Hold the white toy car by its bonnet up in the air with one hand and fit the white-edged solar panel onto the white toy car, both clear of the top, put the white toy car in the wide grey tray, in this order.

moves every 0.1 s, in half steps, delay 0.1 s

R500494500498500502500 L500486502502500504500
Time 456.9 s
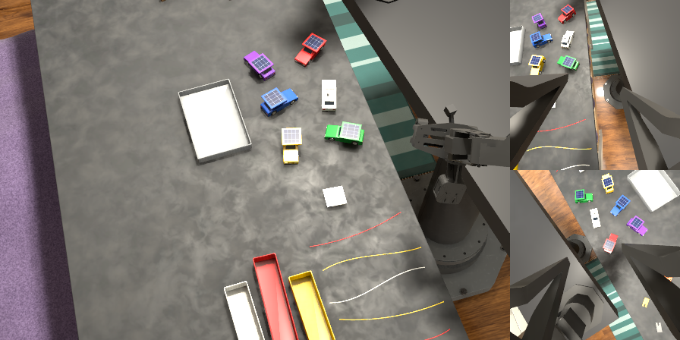C560 R530769544500586448400502503066 L574793436486574566597524494066

R500504492498498500500 L494494500506494502500
R501524482500498496500 L484508499510484499500
R502546468500494492500 L472524497518468497500
R504564456501492488500 L458536496526454495500
R505574448501492488500 L446544495530444494500
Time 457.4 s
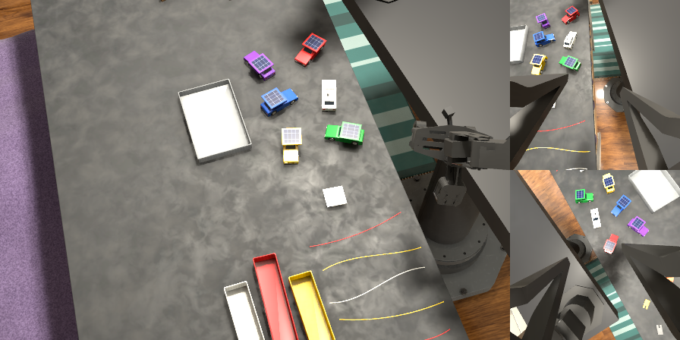C560 R530771542502586449400503502066 L573794436482572568597524500066

R505580446501492490500 L440546495530438494500
R503582444502494492500 L438548495526434493500
R503584442502494492500 L438550495524432493500
R503584442 L440552495520432491500
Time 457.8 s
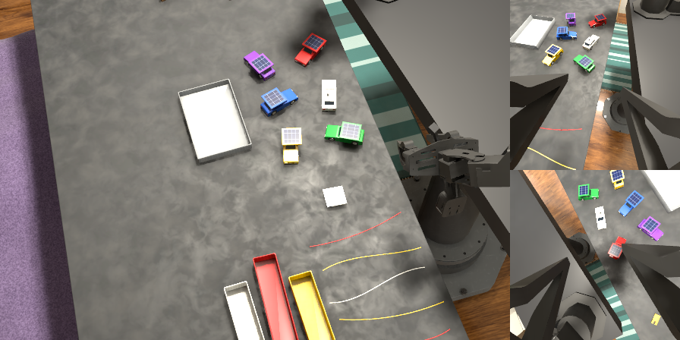C560 R530783535508586449400509499066 L564801436464562570593518533066

R503584442502496494500 L442552493518430491500
R503586442502498496500 L442548491515430491500
R503586442 L440542491513430491500
R503586444502500500500 L444540491509430490500
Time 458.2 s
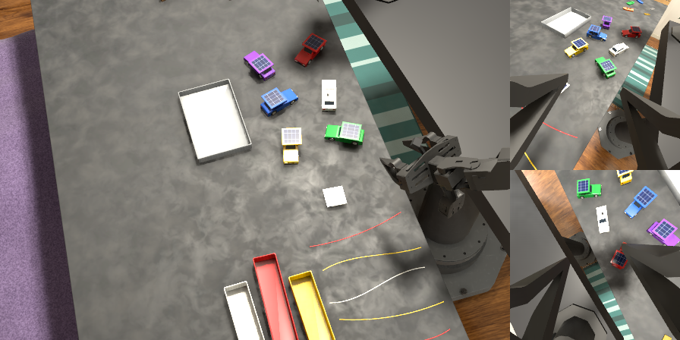C560 R530795526511586451401511497066 L555809434442557558575509565066

R503584446 L448542491507430488500
R503584448500502504500 L450538491505430488500
R503586448500504506500 L452536491503430486500
R503586450497506510500 L456536492501430484500
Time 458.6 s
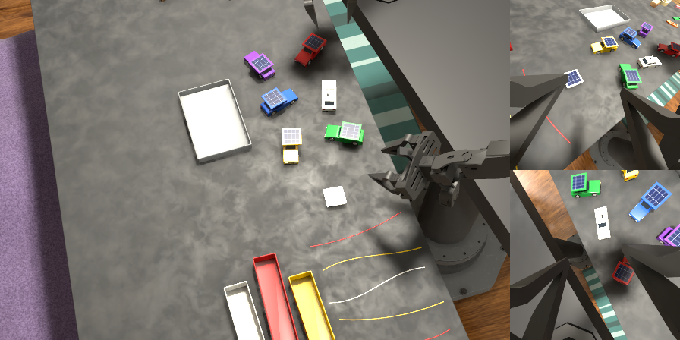C560 R530808518511587452401511498066 L547817432429560536546502589066

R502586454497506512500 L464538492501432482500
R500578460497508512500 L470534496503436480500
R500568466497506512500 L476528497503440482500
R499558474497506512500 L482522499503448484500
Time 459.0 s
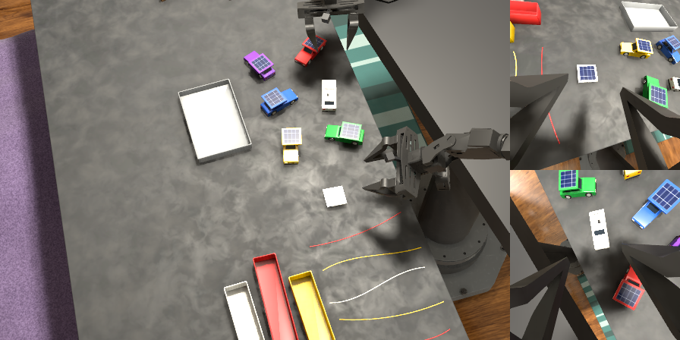C560 R530821511504587451400505501066 L542824430427568508511500599066

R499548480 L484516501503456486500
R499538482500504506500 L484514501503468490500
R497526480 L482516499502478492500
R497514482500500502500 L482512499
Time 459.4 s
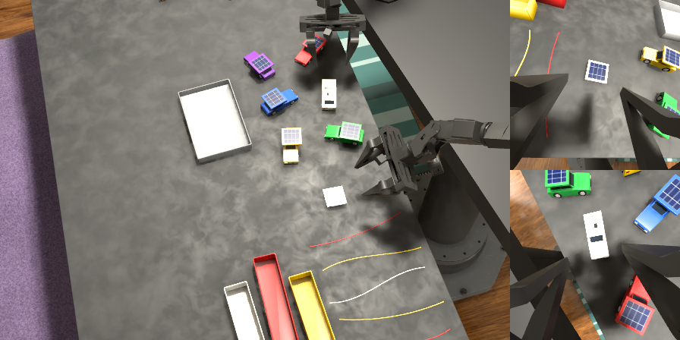C560 R529829508498586450400500504066 L540829429433574491486499599066

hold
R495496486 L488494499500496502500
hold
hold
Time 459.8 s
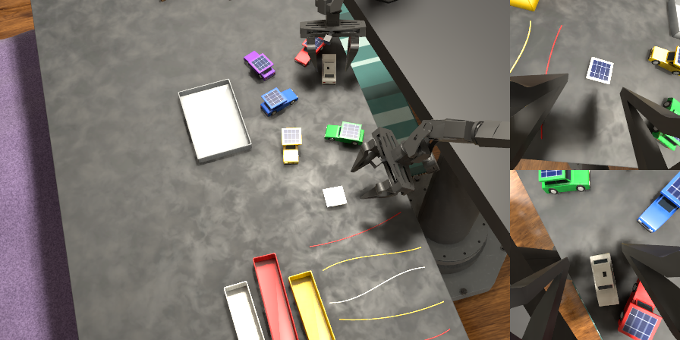C560 R530832507498587451400500504066 L538832429436576488481500598066

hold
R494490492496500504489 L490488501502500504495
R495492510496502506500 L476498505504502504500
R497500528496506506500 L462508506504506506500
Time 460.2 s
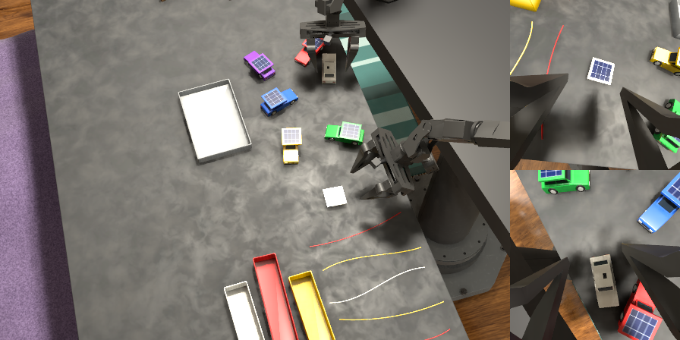C560 R530832506498587451400500504058 L538832429436576487480500598064

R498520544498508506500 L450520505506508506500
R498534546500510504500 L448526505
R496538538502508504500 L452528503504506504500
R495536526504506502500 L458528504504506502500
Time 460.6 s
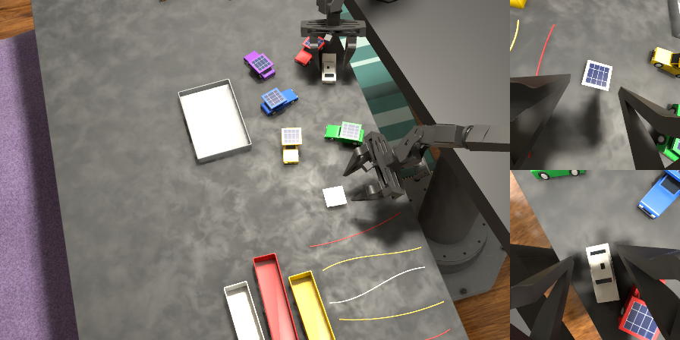C560 R530837512496588452400499506055 L533836429435576490483499599061

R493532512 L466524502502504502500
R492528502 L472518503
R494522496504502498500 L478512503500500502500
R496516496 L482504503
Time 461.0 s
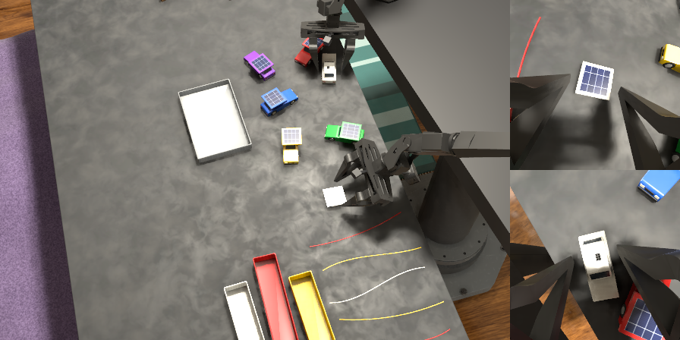C560 R529842514494588454400498508055 L529843429436576492485498599061

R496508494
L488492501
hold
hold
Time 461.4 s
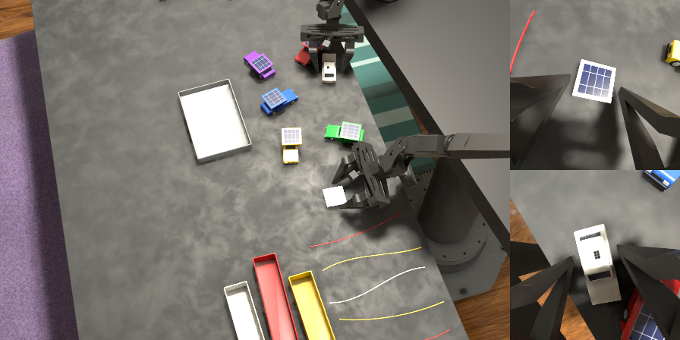C560 R529845515495590456400499509055 L528845429436577491485499599061

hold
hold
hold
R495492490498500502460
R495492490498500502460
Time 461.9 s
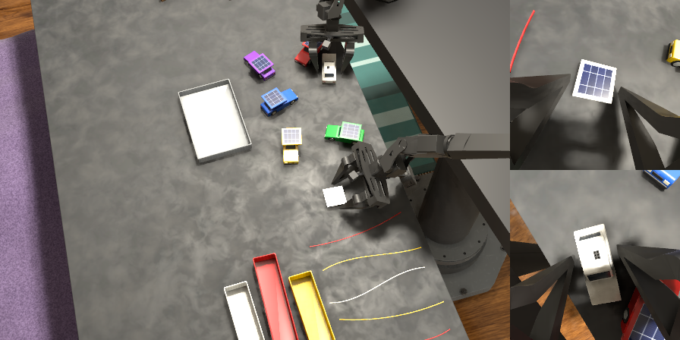C560 R529845515495590456400499509052 L528845429436577491485499599061

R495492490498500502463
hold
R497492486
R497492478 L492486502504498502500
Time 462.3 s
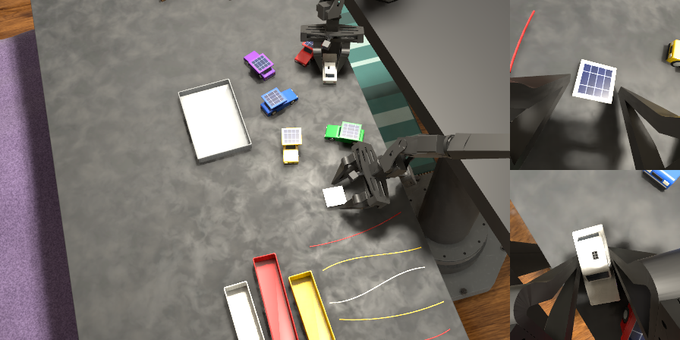C560 R529845515495590456400499509034 L528845429436577491485499599061

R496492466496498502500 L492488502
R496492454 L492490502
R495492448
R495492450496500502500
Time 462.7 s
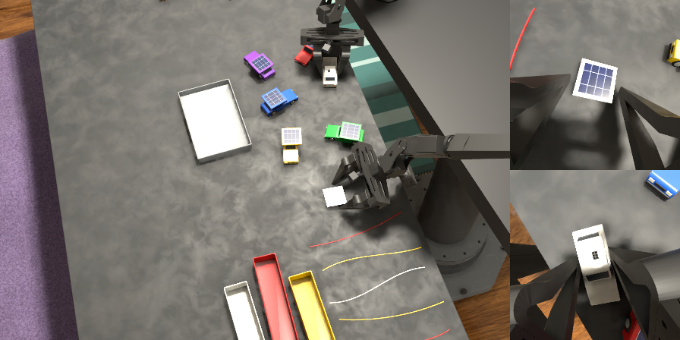C560 R529845511495590456400499509034 L528846429437577491484498599061

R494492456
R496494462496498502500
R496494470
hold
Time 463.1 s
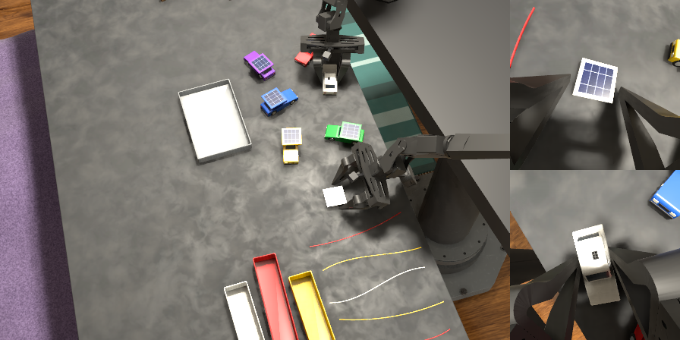C560 R529845506495589455400499509034 L528846429437577491484498599061

R497494486496500502500
hold
R497494490498500502519
hold
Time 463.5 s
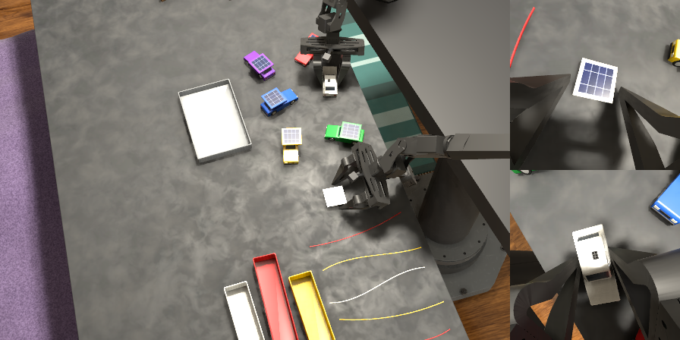C560 R529844505495589454400499509035 L528846429437577491484498599061

hold
hold
R498490498
R497484512496500502500
R499482524
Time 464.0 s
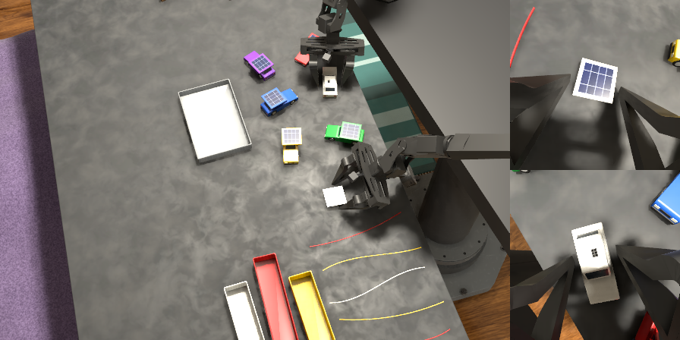C560 R529845505495589455400499508053 L528846429437577491484498599061

R498482532498502502500
R497478528
R497478522
R497478516496500504500
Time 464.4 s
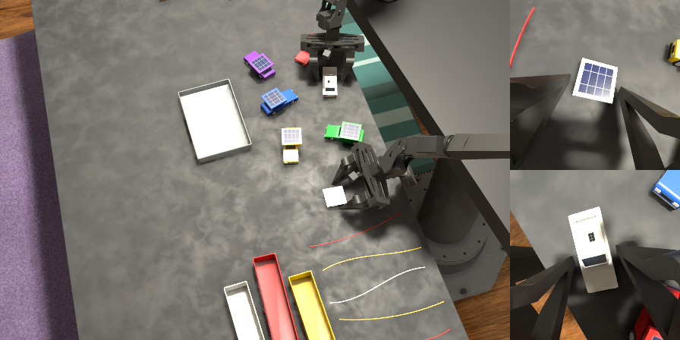C560 R529846509495590456400499508053 L528846429437577491484498599061

R496478506496500504500
hold
hold
hold
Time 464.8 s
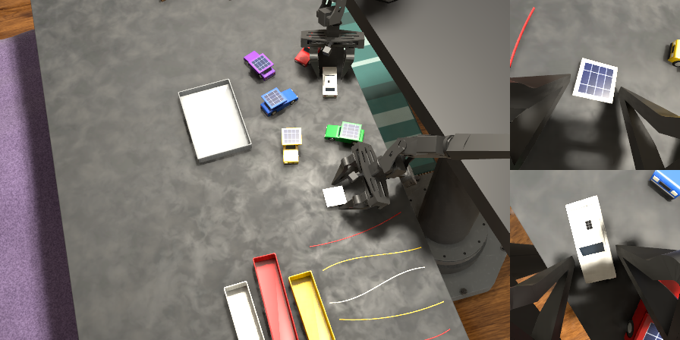C560 R530846512495590457400499508053 L528846429437577491484498599061

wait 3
R496476492492502506500
R497474486492504508500
hold
hold
R497476490492500506500
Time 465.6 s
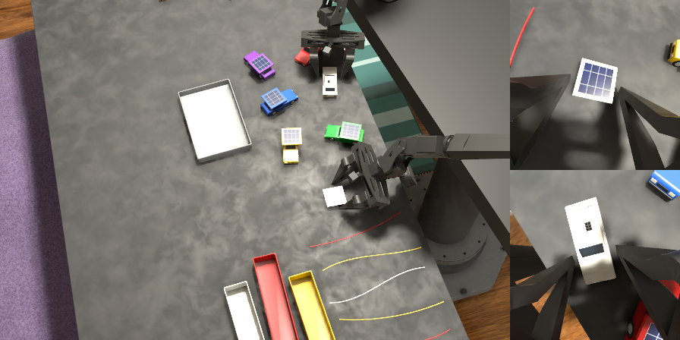C560 R529845511494590456401498510053 L528846429437577491484498599061

hold
R496476492
R496476494494500504460 L492486502502500502460
R496478494494500504460 L492486502502500502460
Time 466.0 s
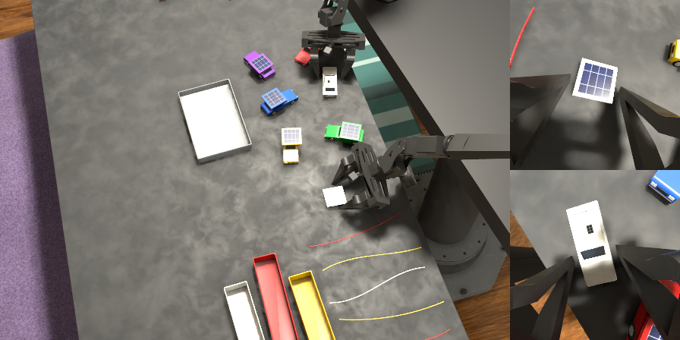C560 R529845511493589455401497510053 L528846429437577491484498599061

R496478494494500504460 L492486502502500502460
R498478494494500504490 L490486501502498504490
R496478494494500504490 L490486501502498504490
R496478494494500504490 L490486501502498504490
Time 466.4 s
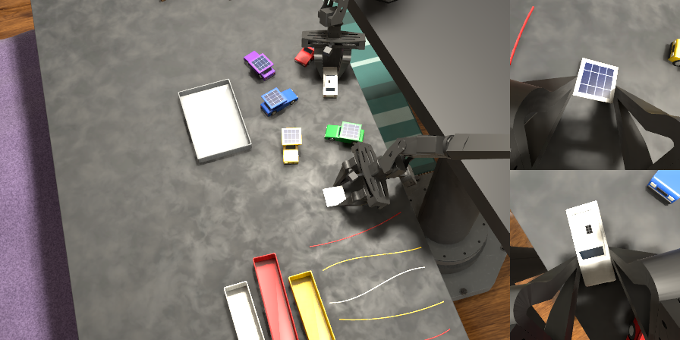C560 R529845510493589455401497510034 L528846429437577491484498599044

hold
hold
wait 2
R496478494494500504511
hold
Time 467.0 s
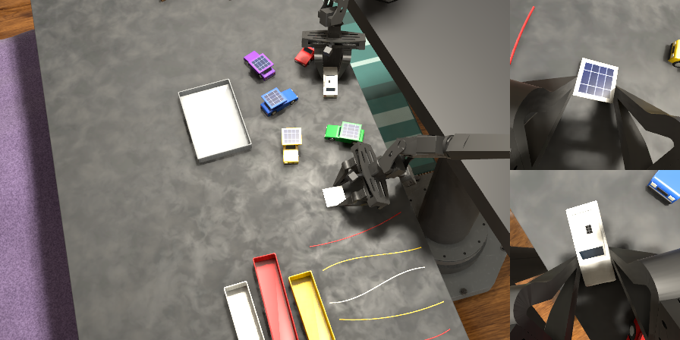C560 R530845510493589455401497510034 L528846429437577491484498599044

hold
hold
R496480496496500504500
R498482500
R500482502
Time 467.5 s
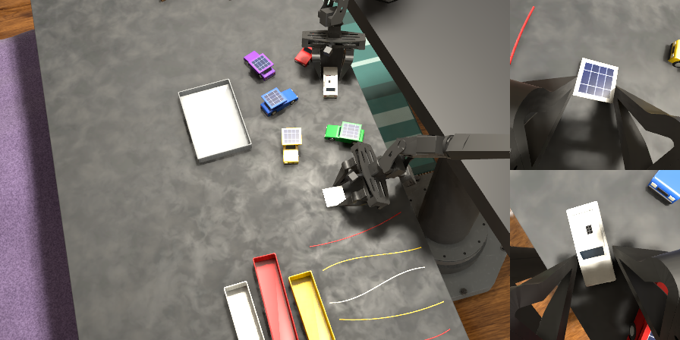C560 R530845510493589455401497510045 L528846429437577491484498599044

R500482500
hold
hold
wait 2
R496478494494500504460
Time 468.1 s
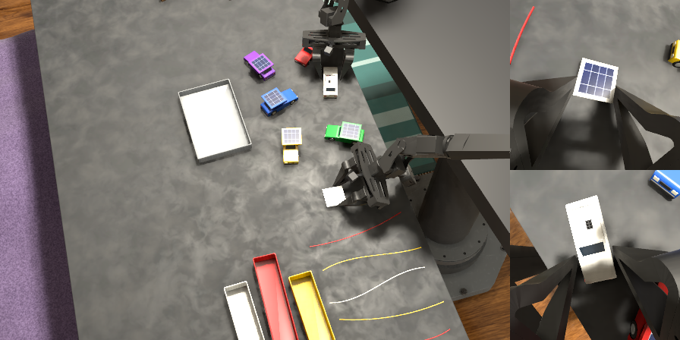C560 R530846511493590456401498510045 L528846429437577491484498599044

R496478494494500504460
R496478494494500506460
R496478494496500504490
R496478496496500504490
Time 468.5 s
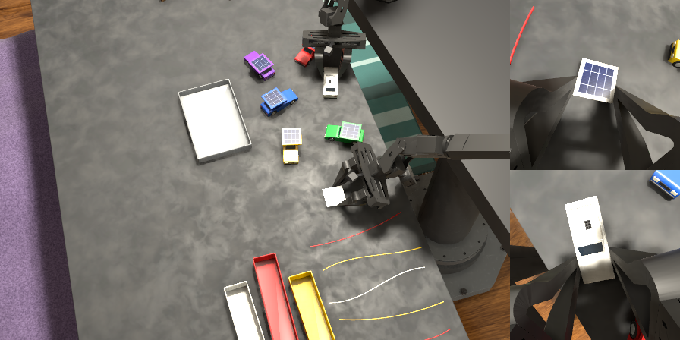C560 R530846511493589456401497510034 L528846429437577491484498599044

R496478494494500504490
hold
hold
hold
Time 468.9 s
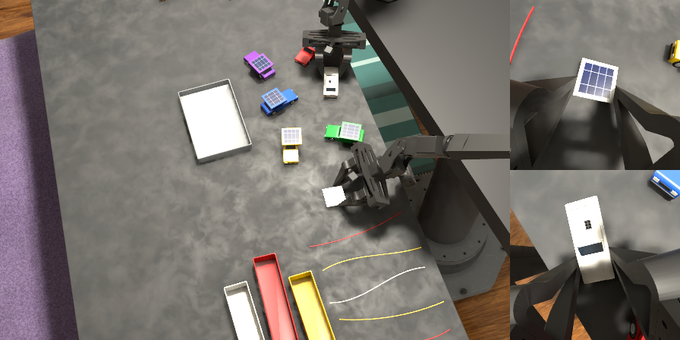C560 R530846511493589456401497510034 L528846429437577491484498599044

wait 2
R496466492492500506500 L492454502506500508500
R497450488488498507500 L492424502507502512500
R497430478483496509500 L492400502509512520500
R500412468482492507500 L494378504511524529500
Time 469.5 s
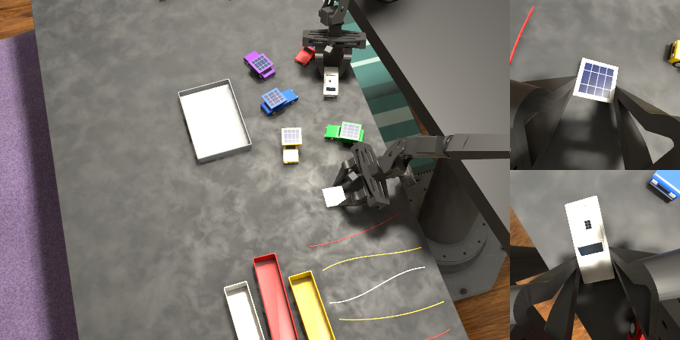C560 R530845511493589455401497510034 L528846429437577491484498599044

R502400456482486507500 L498366508512538535500
R503390440482482507500 L507362512514548537500
R506396426486478505500 L515360517514556537500
R508410418490476503500 L523358517514560537500
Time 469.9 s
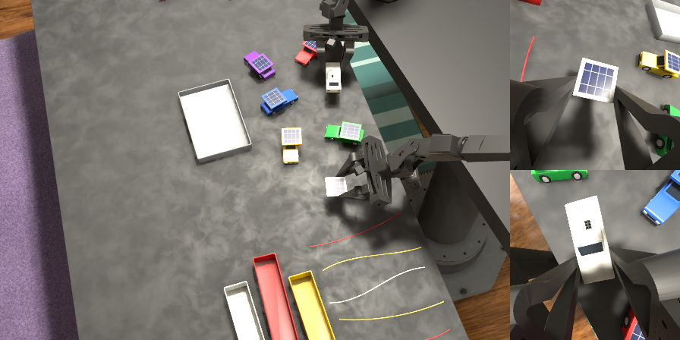C560 R531835507494586450400496504034 L529834430429570505500493600044

R509416410490474501500 L529360516512564533500
R511422404492474502500 L533362514511564529500
R511436402494474502500 L533362516507566524500
R511442400496474504500 L537374516499568520500
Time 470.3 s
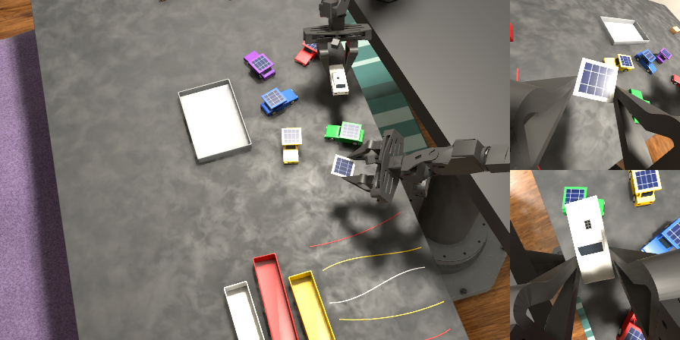C560 R532824495500584446400496492034 L533818433426557534534488593044

R513448399498474504500 L537384516491568516500
R513452397500474504500 L533396514487566511500
R515460397502474502500 L529424514482564503500
R517468399504474502500 L525454511474562497500
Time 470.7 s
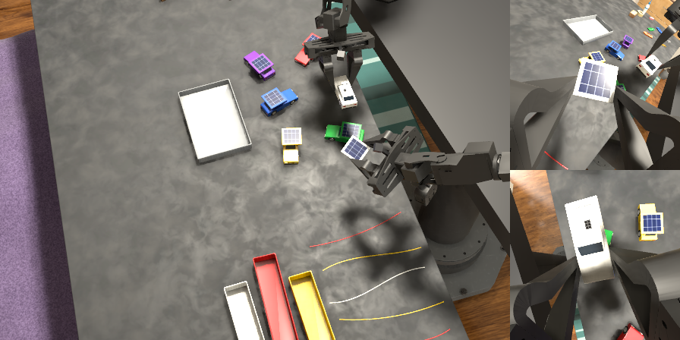C560 R534817481507584447403494478034 L539807436440556557565492576044

R517480409506476502500 L521472511470556494500
R514490421508480502500 L517490511468548492500
R511500435508482502500 L512498509470538490500
R507506448508486502500 L508498508474530493500
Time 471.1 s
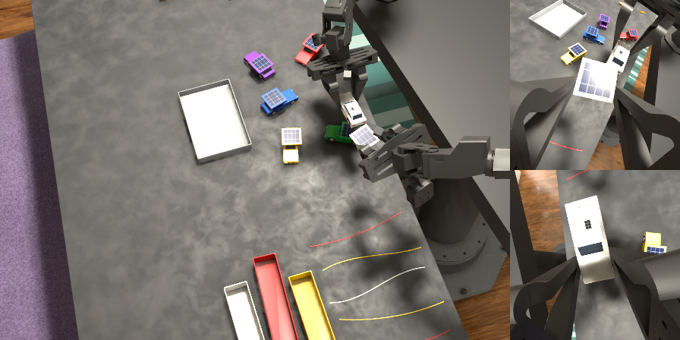C560 R536815468513587452406495466034 L543804438462567564585498553044

R506508460506490500500 L503502510482522495500
R503506472504494500500 L501506512488516497500
R503500480 L497502510494508498500
L498496508
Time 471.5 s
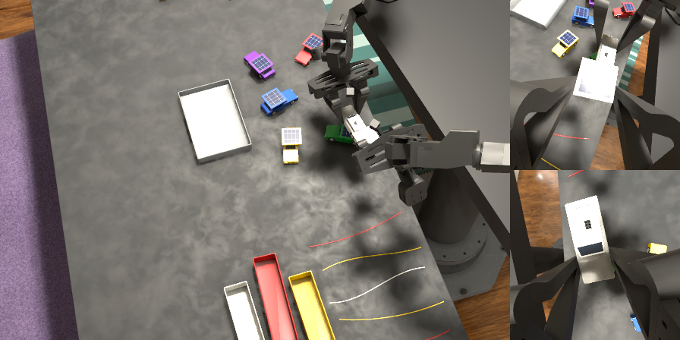C560 R537819462516589458408497460034 L544806439474576560591499541044

hold
hold
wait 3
L489486527504500506500
L484488547506500508500
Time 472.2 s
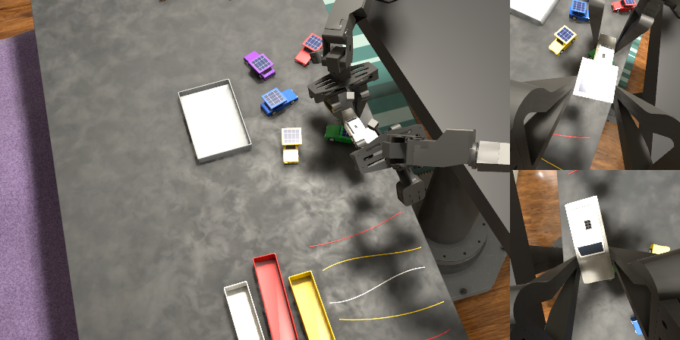C560 R537820462516590459409498459034 L545807439476577559592498540044

L479494561505498510500
L479496561505498510500
L481498553
L484498543506500506500
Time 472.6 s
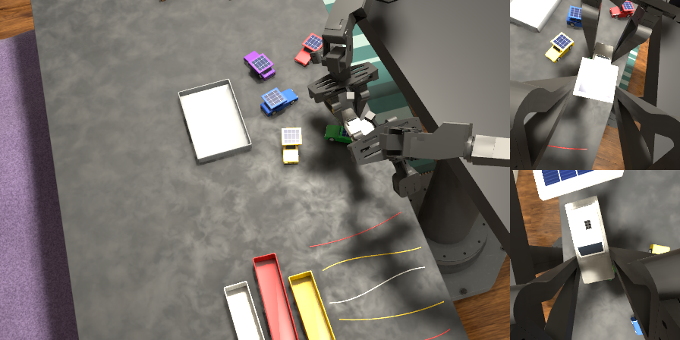C560 R537820461516590459409498459034 L543808446474576560592500540044

L486496535504502506500
L487494527
R500484492 L489490519
hold
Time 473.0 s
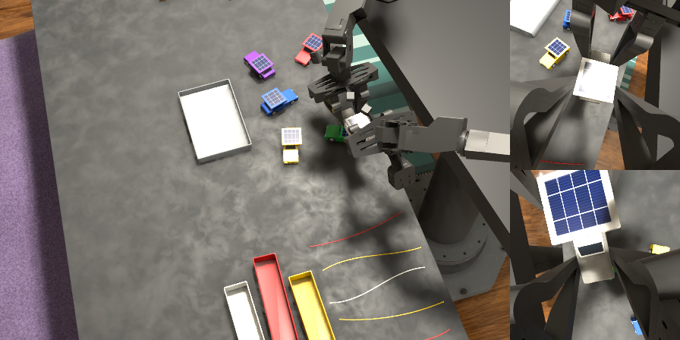C560 R537820461516590459409498459034 L541810451473575560592501540044

hold
hold
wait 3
R504486492 L496488508502500502500
R506488492 L498492506
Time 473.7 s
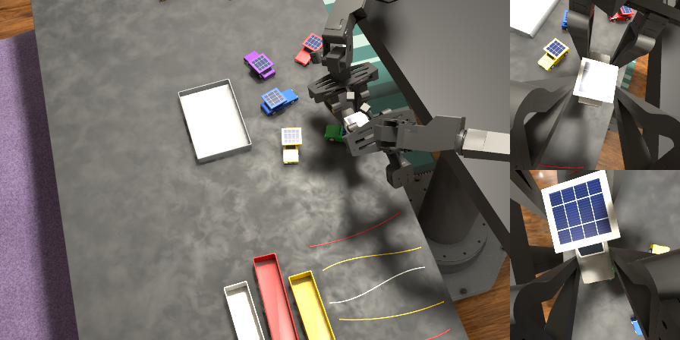C560 R537820461516590459409498459034 L541811452473575561592501539044

R508490492 L500496506502500500500
L500496506
R504490496498500500500 L500498506
L500500506500502500500
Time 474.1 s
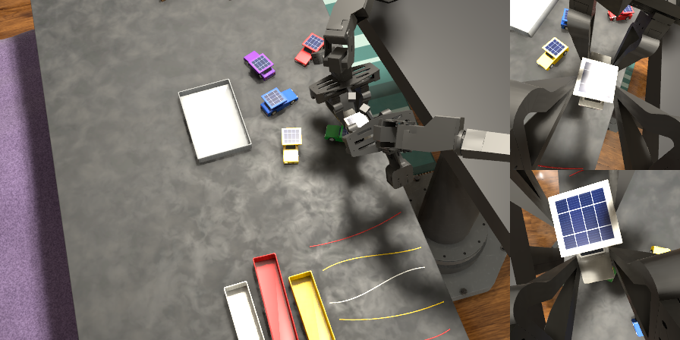C560 R538820461516589458409497459034 L541812452474575561592500539044

hold
hold
hold
hold
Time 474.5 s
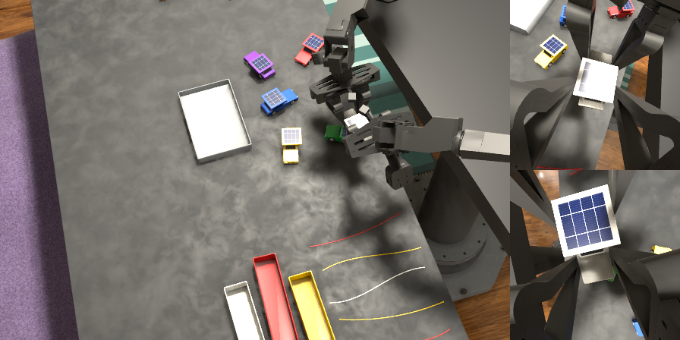C560 R538820461516590459409498459034 L541813452475576560592499539044

hold
L498490506502500502500
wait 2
R500472492494500502500 L498498504500500500500
R499458490490500503500 L500504502
R499452490 L500512500
R499448488488502503500 L502516500498502498500
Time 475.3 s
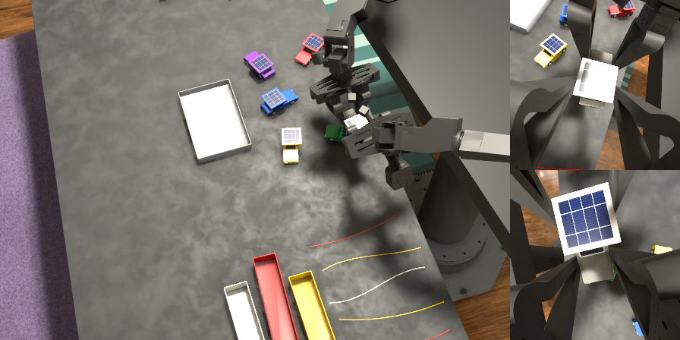C560 R538821461516590459409498459034 L541814452475576560592499539044

R499446486 L502518500
R499444486 L504518498
R499442484486500503500 L504516500
R501440482 L506516502
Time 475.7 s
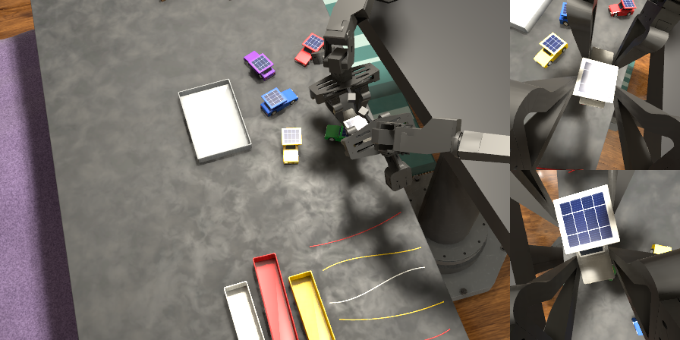C560 R538821461516590459409498459034 L541815452475576560592499539044

R505436480484500503500 L506516506
R509434476482498503500 L507518510
R513430473 L509520517498504496500
R520426469480498501500 L511520521
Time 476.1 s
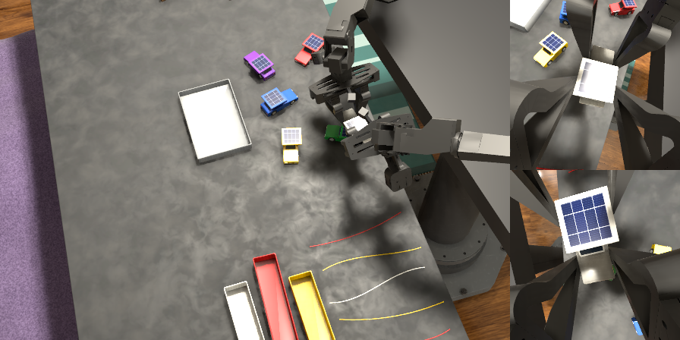C560 R538821461516590459409498459034 L541815452475576560592499539044

R522422467478498501500 L513522523
R526418463 L513522527
R526418463476498501500
L515520529
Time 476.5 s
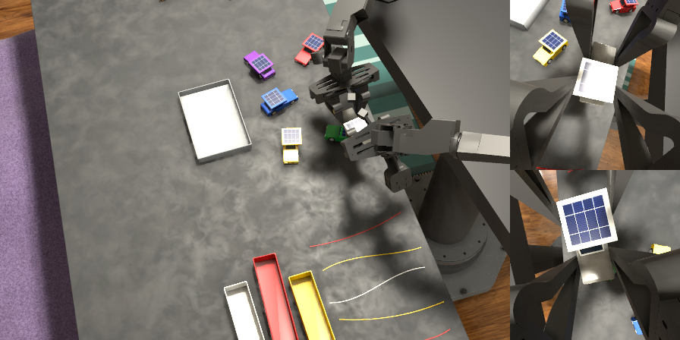C560 R538820461515590460409497459034 L541816452475577559592499539044

L515518529
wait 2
R520432471480498501500 L511506523502504498500
R511444479484498501500 L505494516502504500500
R505458486490500501500 L501482510502502504500
R498470492492500502500 L498468504504502506500
R496472494494500502500 L496450502504500508500
R496470494492500502500 L496434500503500510500
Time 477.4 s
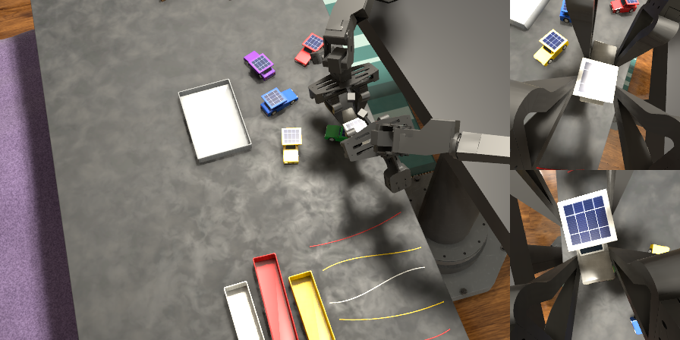C560 R537820461515590459409497459034 L541816452475577559592499539044

R496466494486500499500 L500430496
R496462494478502497500 L502428492
R498464494468502492500 L505432490
R498462494460502490500 L507438486504500508500
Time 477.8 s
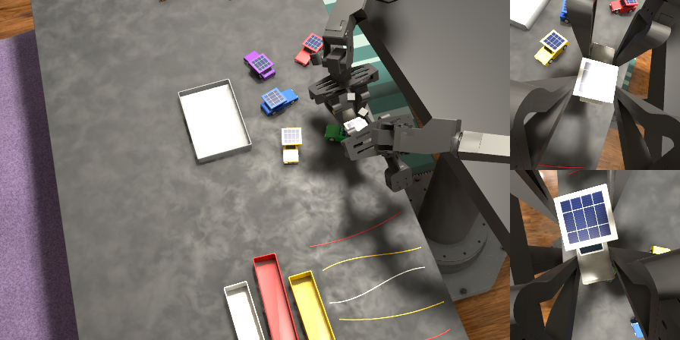C560 R538821461517589458409497459034 L541815451476577559592499539044

R496456492458502492500 L509446484
R494454492462504492500 L509450486
R494452494472504497500
L502452492
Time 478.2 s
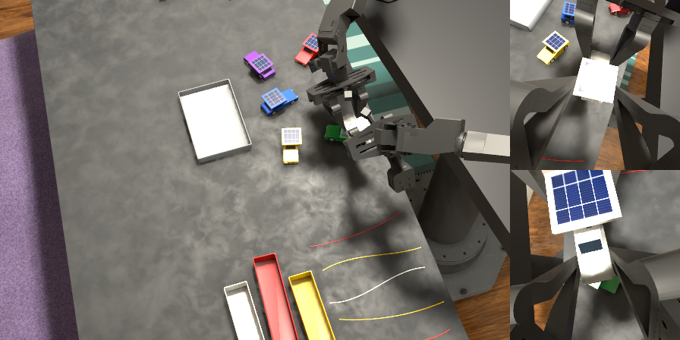C560 R538823460522581445409497459034 L542812449476577559592499539044

hold
hold
hold
hold
